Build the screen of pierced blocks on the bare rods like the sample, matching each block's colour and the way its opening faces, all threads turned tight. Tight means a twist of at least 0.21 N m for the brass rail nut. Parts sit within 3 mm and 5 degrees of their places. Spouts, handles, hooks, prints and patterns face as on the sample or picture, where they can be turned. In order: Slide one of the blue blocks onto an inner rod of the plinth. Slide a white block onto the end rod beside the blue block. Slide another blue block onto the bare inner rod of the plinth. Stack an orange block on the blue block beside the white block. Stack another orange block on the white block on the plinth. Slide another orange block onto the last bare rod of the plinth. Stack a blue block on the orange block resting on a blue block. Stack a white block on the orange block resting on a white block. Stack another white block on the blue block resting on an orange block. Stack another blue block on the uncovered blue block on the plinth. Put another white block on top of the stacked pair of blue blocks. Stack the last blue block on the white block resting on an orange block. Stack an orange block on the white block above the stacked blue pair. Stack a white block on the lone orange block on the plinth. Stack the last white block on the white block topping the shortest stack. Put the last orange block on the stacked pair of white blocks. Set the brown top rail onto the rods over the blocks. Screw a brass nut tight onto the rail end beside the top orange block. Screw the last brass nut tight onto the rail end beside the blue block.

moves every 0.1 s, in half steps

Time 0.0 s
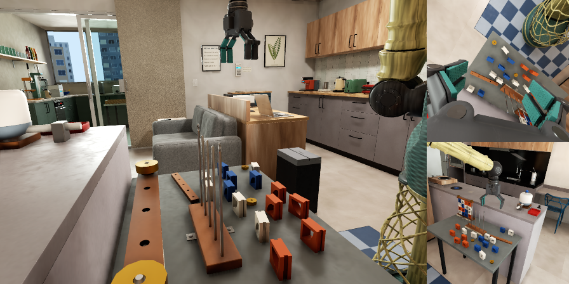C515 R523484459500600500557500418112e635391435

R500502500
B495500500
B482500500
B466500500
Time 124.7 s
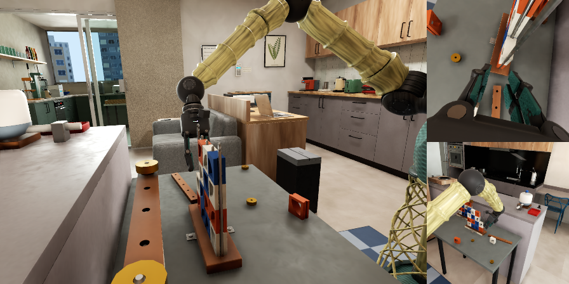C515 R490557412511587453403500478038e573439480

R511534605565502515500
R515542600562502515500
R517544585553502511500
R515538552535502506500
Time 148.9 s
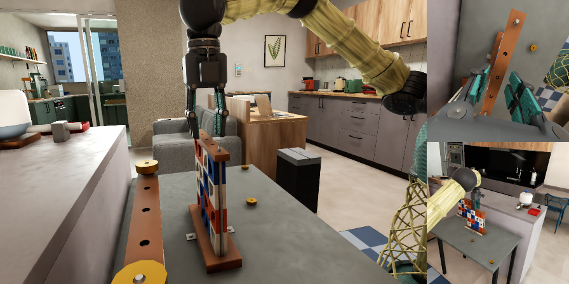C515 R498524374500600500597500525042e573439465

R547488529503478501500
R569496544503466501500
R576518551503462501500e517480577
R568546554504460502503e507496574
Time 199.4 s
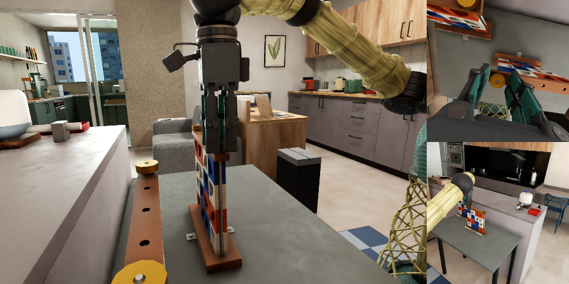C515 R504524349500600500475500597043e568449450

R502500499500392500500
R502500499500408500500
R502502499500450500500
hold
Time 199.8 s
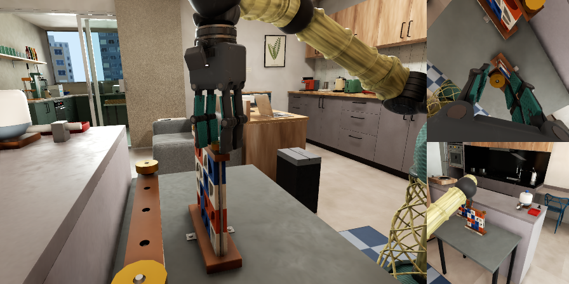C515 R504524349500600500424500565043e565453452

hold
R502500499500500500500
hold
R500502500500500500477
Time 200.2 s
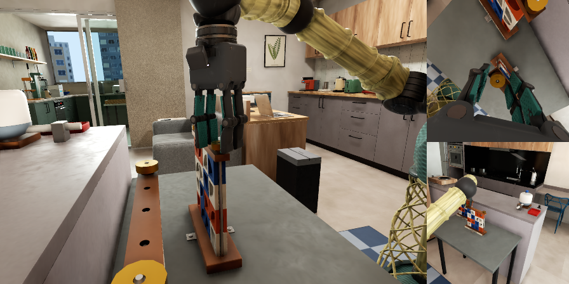C515 R504524349500600500423500564043e565453452

hold
hold
hold
R500502500500516500500
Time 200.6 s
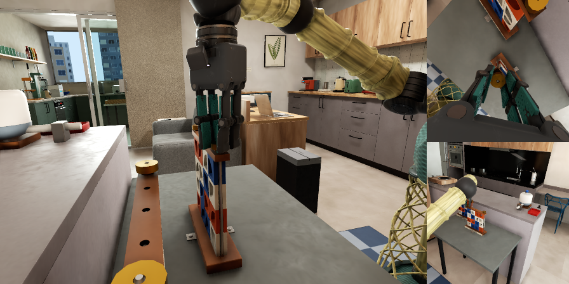C515 R504524349500600500423500564027e565453452

R500502500500558500500e507488496
R500502500500592500490
R500502500500606500500
R498502501501608502500
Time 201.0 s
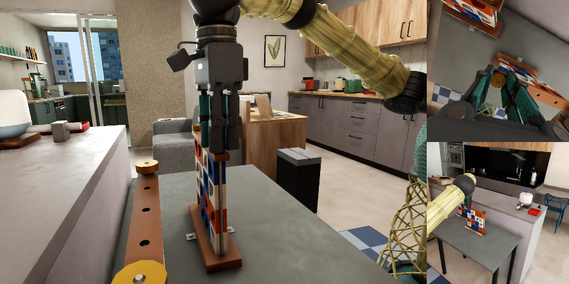C515 R504524349500600499471501596026e567450450

R500502500501610502500
R500502500501612502500e525470476
R500502500503614501500
R498502501500614500500
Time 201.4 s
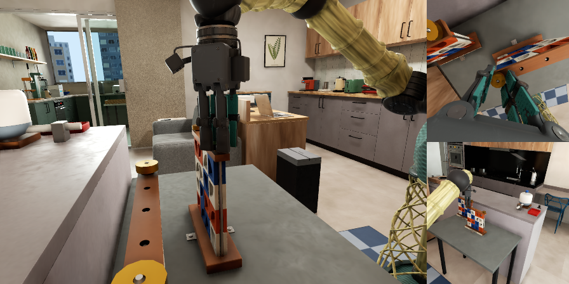C515 R504524349500600500551500586026e573444445

R498502501500614500500
R498502501501614502500
R500504500503616501500
R500504500503618501500e534474464
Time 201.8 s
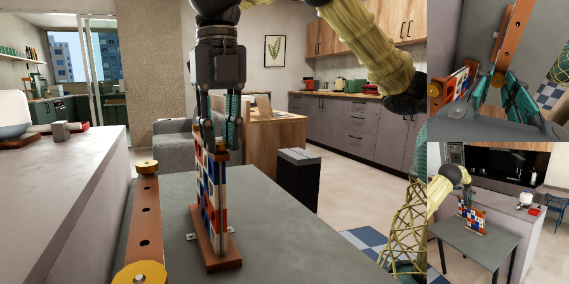C515 R504524349500600499598500518026e580437438

R500504500503618501500
R498504501500618500500
R500504500500618500500
R500504500501620502500
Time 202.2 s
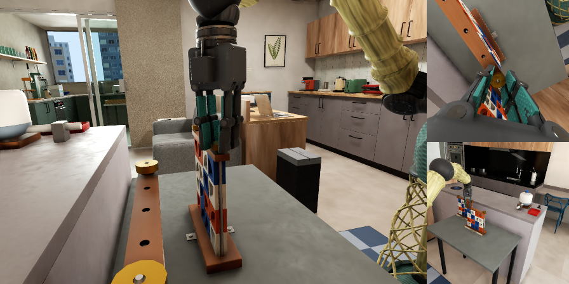C515 R505524349500600499576499435026e587433430

R500504500503620501500
R500504500503618501500
R502504499502618499500
R502502499500618500500
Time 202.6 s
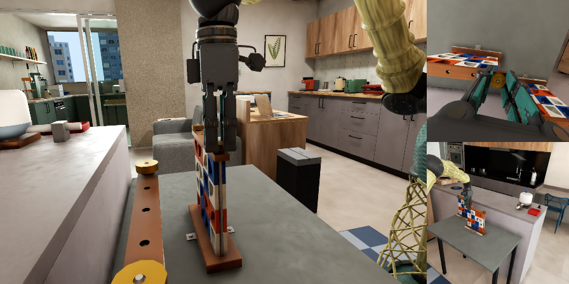C515 R505524349500600499498499400026e596430418

R502502499501620502500e541496449
R502502499503620501500
R502502499502618499500
R502502499500618500500
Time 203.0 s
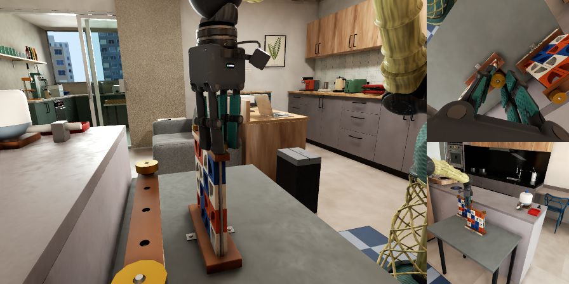C515 R505524349500600499428499430026e603431407

R502502499500620500500
R502502499502620499500
R500502500502618499500
R501502502503618501500
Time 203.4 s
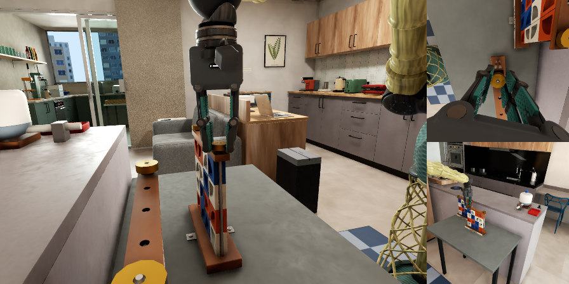C515 R505524349500600499403500523026e610435396

R501502502503618501500
R500504500503616501500
R500502500501588502500
R500502500501544502500
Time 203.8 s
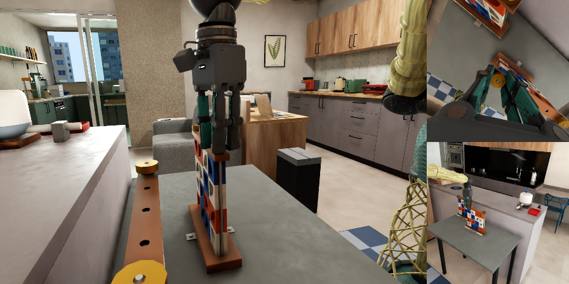C515 R505524349500600500448500585026e615440386

hold
hold
R500502500500500500516
hold
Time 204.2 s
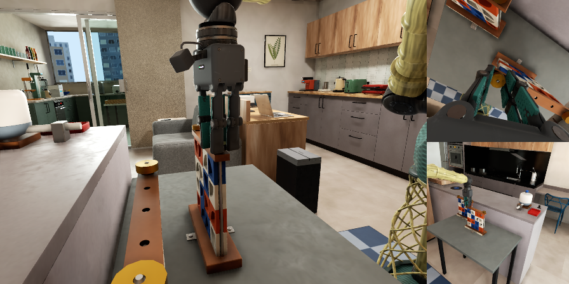C515 R505524349500600500453500588030e616440386

hold
hold
R501502502500494500500
R501502502500474500500
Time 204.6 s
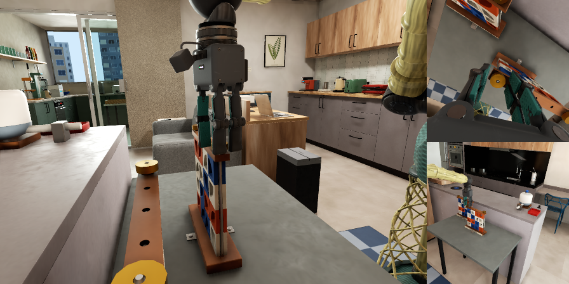C515 R505524349500600500451500587042e616440386

R500502500500454500500
R500500500500442500500
R502500499500436500500
R502500499500416500500
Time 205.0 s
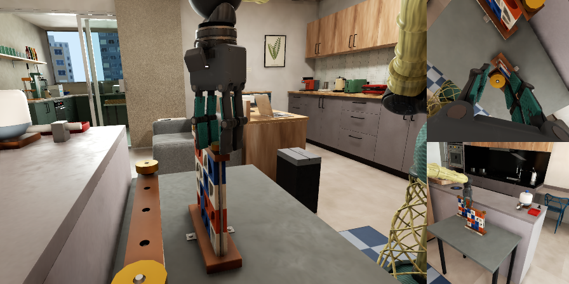C515 R505524349500600500421500561042e613437390

R502502499500394500500
R500502500500382500500
R501502502500380500500
R502500499498382501500
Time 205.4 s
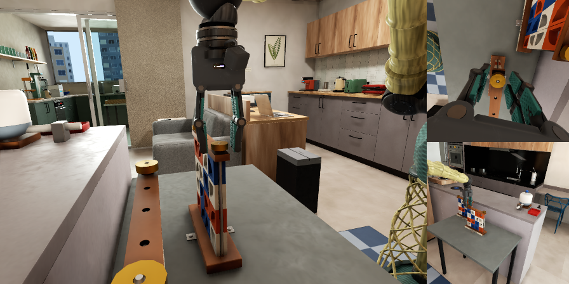C515 R505525349500600500402500482042e608433400

R502502499500382500500
R500502500500382500500
R500502500500382500500
R501500502500380500500
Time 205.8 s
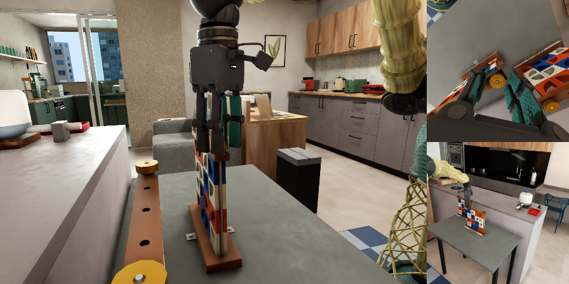C515 R505525349499600500451500413042e601430411

R501500502500380500500e457498562
R498502501499382498500
R498504501501382497500
R500502500500382500500
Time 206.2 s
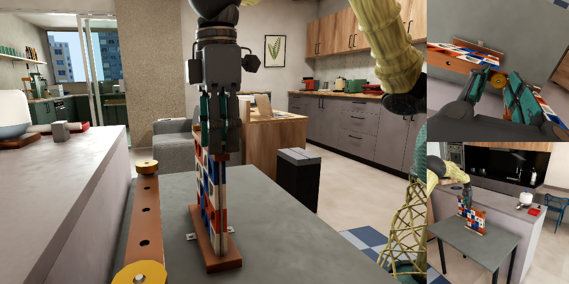C515 R504525349500600500527500404042e592431423

R502500499500382500500
R501502502500382500500
R498504501500382500500
R499504498500380500500
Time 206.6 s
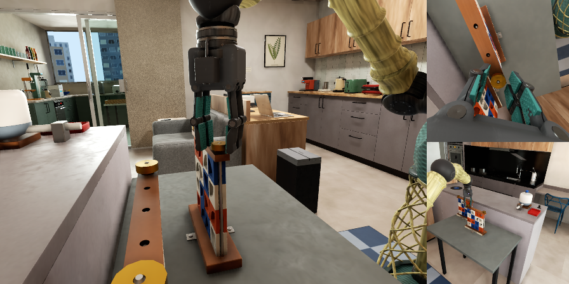C515 R504525349500600500592500460042e584435433

R502500499500382500500
R502500499500384500500e463526543
R502502499499386498500
R500504500499386498500
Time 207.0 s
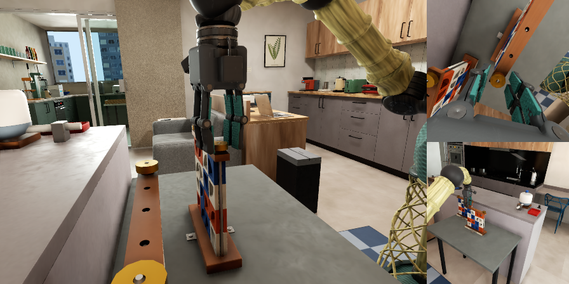C515 R504524349500600500584500554042e576440442

R500502500500386500500
R502502499500388500500
R502502499500388500500
R500504500500388500500
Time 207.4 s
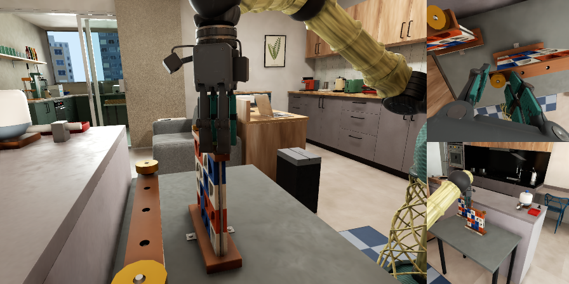C515 R504525349500600500516500599042e570446447

R500502500500390500500e476528525
R502500499500392500500
R502502499500392500500
R502502499500408500500
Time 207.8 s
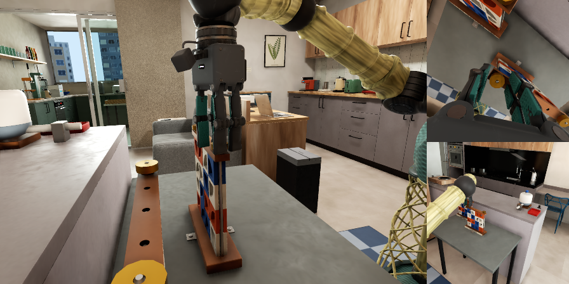C515 R504524349500600500447500585042e566452452

R502502499500450500500
R502500499
hold
R502500499500500500500
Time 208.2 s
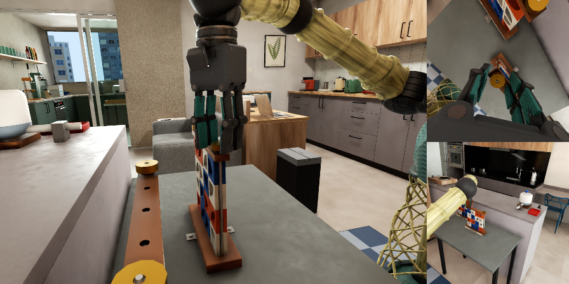C515 R504524349500600500423500563042e565454452

hold
hold
R500502500500500500477
hold
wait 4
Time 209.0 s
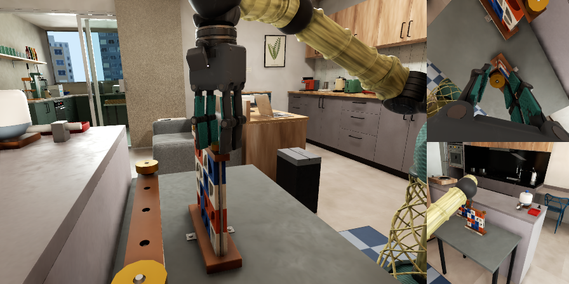C515 R504524349500600500423500563039e565454452

hold
R500502500
R500502500500518500500
R500502500500558500492e508488495
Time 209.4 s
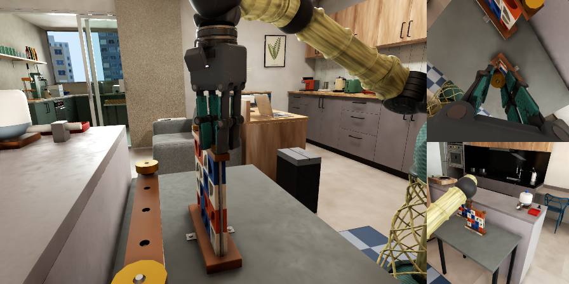C515 R504524349500600500430500571026e565453452

R500502500500592500500
R500502500500606500500
R500502500500608500500
R500502500501610502500e523470480
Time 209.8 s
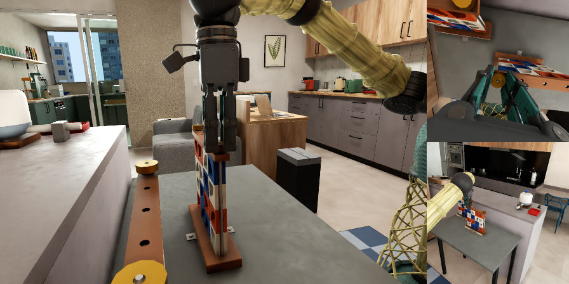C515 R504524349500600500500500600026e569448449

R498502501501612502500
R498502501500614500500
R500504500502614499500
R500504500503614501500
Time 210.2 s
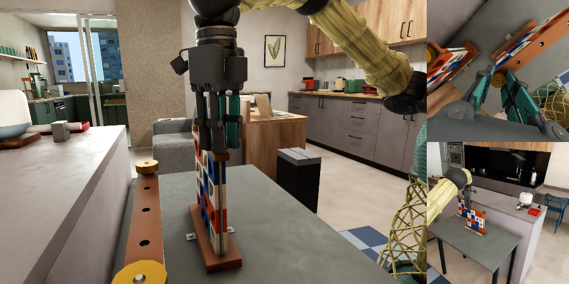C515 R504525349500600499575500566026e574442444

R500504500503614501500
R500504500501614502500e533472467
R500504500501616502500
R498504501500618500500
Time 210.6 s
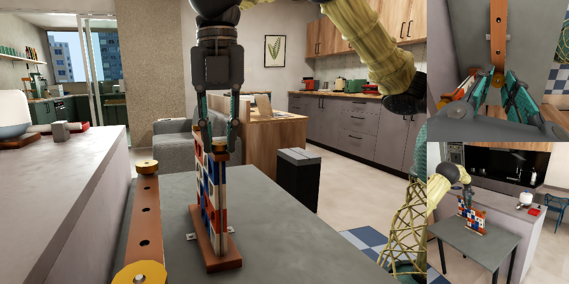C515 R504525349500600499599500486026e581436437

R500504500502620499500
R500504500503620501500
R500504500503618501500
R500504500501618502500e540484455
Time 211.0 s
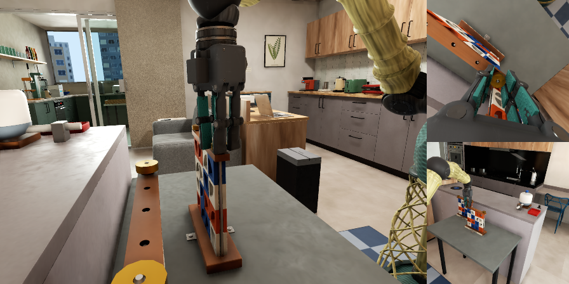C515 R505525349500600499552499414026e589432427

R500504500501618502500
R502502499502620499500
R502502499502620499500
R502502499503618501500
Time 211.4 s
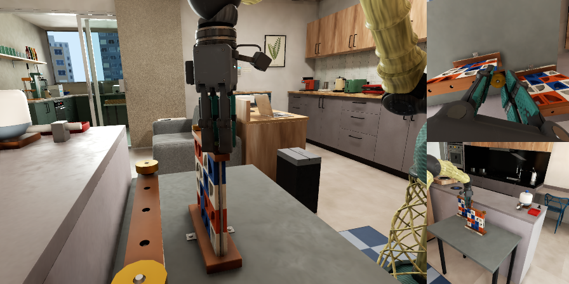C515 R505525349501600499466499406026e597430416

R502502499503618501500
R502502499503620501500
R502502499501620502500
R502502499501618502500e535508451
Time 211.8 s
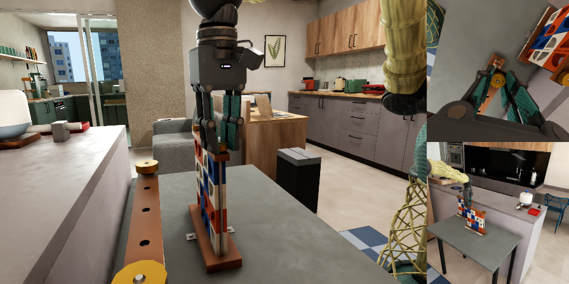C515 R505525349500600499405500467026e606432404

R502502499500618500500
R500502500500618500500
R500502500502620499500
R500502500502618499500
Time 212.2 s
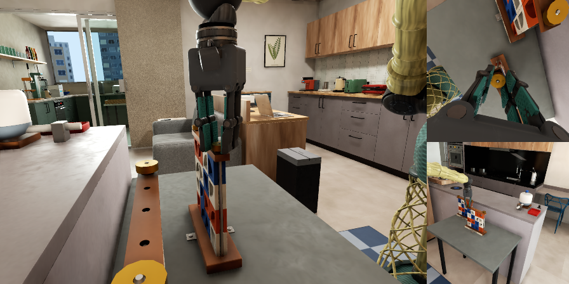C515 R505525349500600499415501553026e612436393

R500502500503616501500
R500502500501588502500
R500502500501542502500
hold
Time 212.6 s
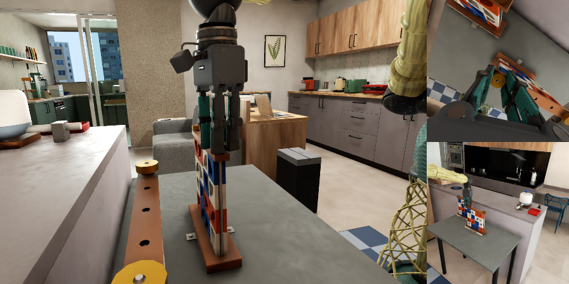C515 R505525349500600500451500587026e615440386

hold
R500502500500500500516
hold
hold
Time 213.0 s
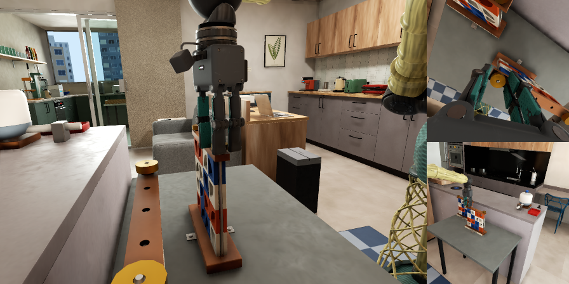C515 R505525349500600500452500588041e615440386

hold
R501502502500492500500
R501502502500452500500
R500502500500408500500
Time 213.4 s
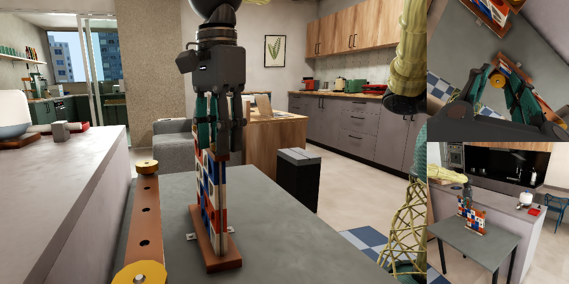C515 R505525349500600500439500580042e614439388

R502500499500388500500
R502500499500386500500
R502502499500386500500
R502502499500384500500
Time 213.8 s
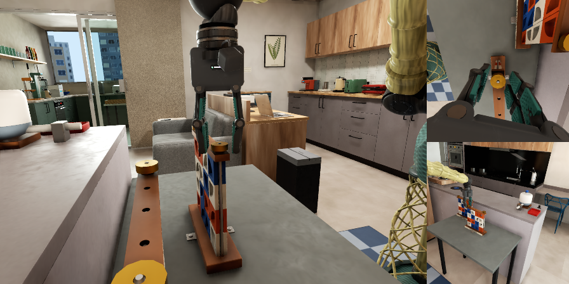C515 R505525349500600500400500497042e609434397

R500502500500384500500
R500502500500386500500
R502502499499386498500
R501502502499386498500
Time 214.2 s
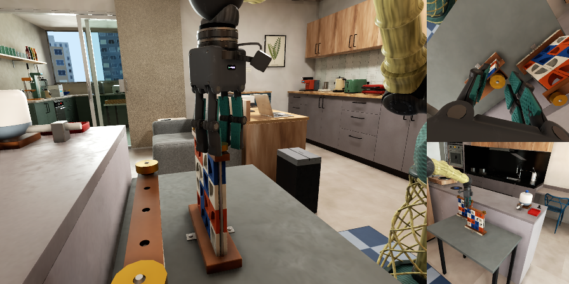C515 R505525349500600500437500422042e603431408

R501500502500384500500
R500500500500384500500
R500500500500386500500
R498502501499386498500e459504558
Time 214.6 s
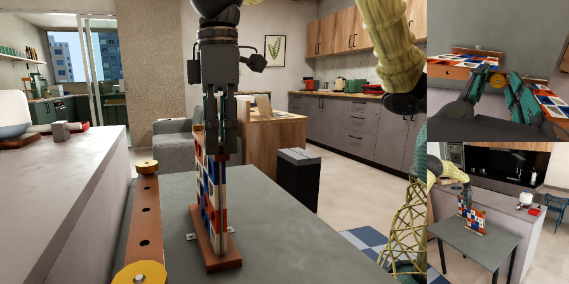C515 R505525349500600500518500402042e595431419

R498502501499386498500
R500502500500386500500
R502504499500386500500
R502502499500386500500
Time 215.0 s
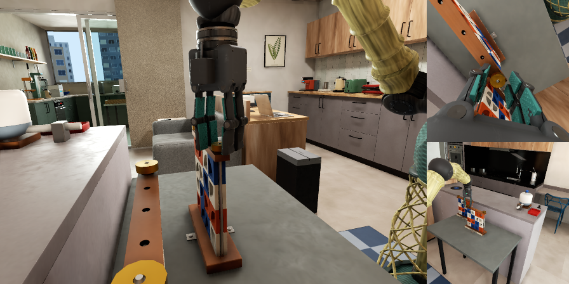C515 R504525349500600500586500449042e587433429

R498502501500386500500
R500502500500386500500e463522546
R502502499500384500500
R500502500500384500500
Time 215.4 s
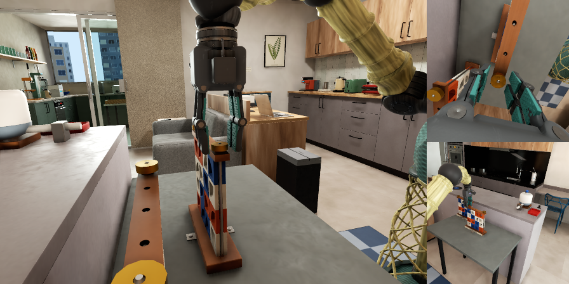C515 R504525349499600500595501532042e579438439

R500502500499386498500
R502502499499386498500
R502502499500388500500
R502502499500390500500e474528526
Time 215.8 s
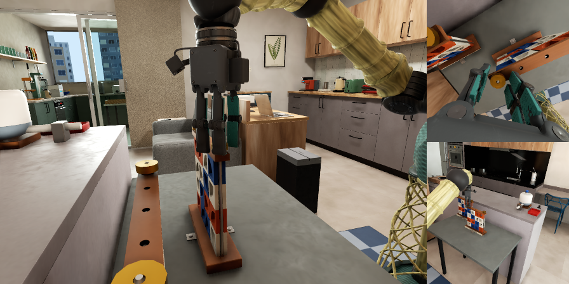C515 R504525349500600500539500592042e573444445

R502502499500390500500
R500502500500390500500
R500500500500392500500
R503502501500392500500e478528521
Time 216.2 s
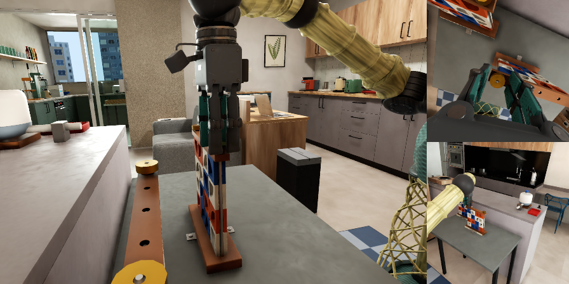C515 R504525349500600500459500591042e567450450

R502502499500422500500
R500502500500468500500
R502502499500494500500
hold
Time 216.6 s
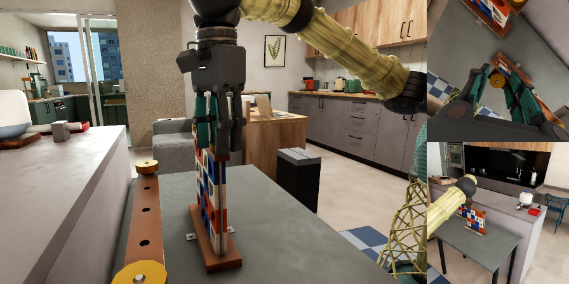C515 R504525349500600500438500578042e565453452

hold
hold
R500500500500500500477
hold
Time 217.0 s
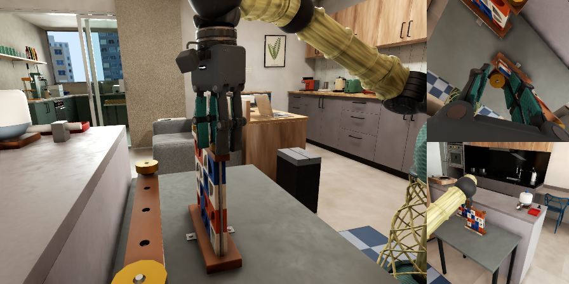C515 R504525349500600500438500578036e565453452

hold
R500502500
hold
R500502500500500500492
R500502500500514500500
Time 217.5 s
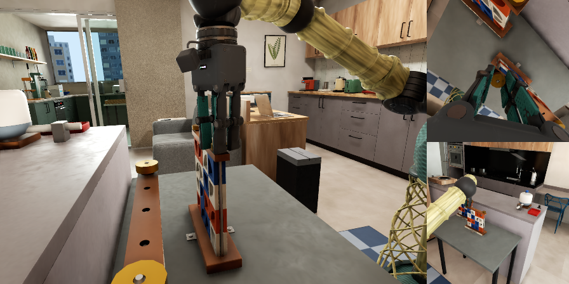C515 R504525349500600500439500579025e565453452

R500502500500554500500
R500504500500592500500
R500504500500608500500
R500504500500610500500e523470480
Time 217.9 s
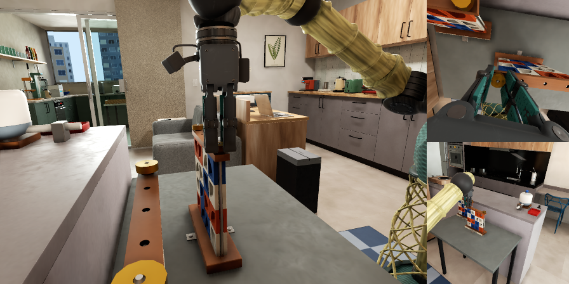C515 R504525349500600499501501600025e569448449

R500504500503610501500
R500504500503610501500
R500504500501610502500e527470475
R500504500501610502500
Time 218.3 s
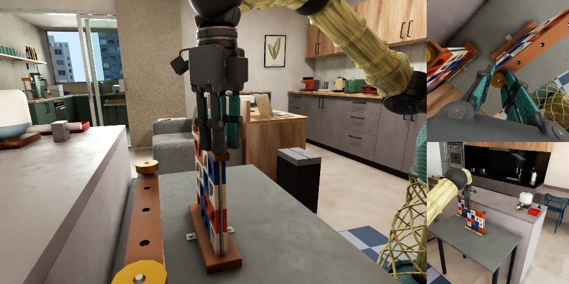C515 R504525349500600500574500568025e574442444

R498504501500610500500
R500504500502610499500
R500504500502610499500
R500504500503610501500
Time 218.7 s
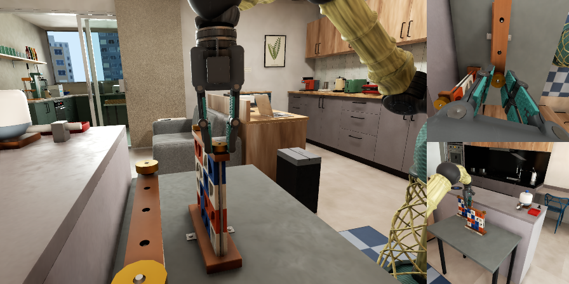C515 R504525349500600499600500492025e580437437

R500504500501610502500e534478464
R500504500501608502500
R500504500500610500500
R500504500502610499500
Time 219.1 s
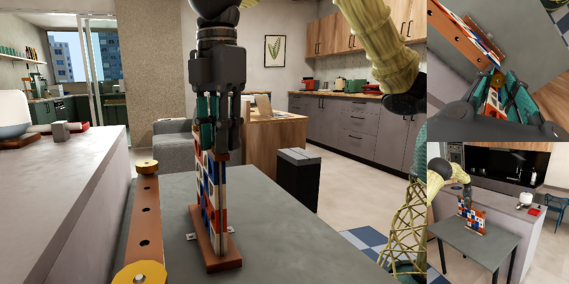C515 R505525349500600499562499422025e587433429

R500504500503610501500
R502504499503610501500
R502504499501610502500
R502504499501608502500
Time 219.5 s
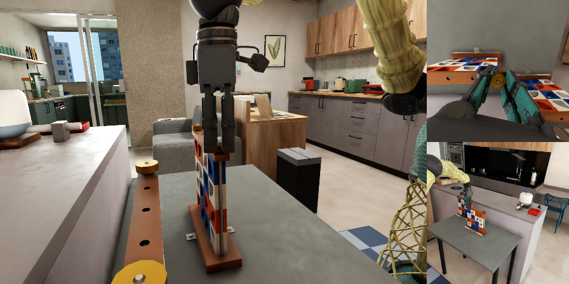C515 R505525349500600499485499401025e596430418

R502504499502610499500e534498454
R502504499502610499500
R502502499502610499500
R502502499500606500500
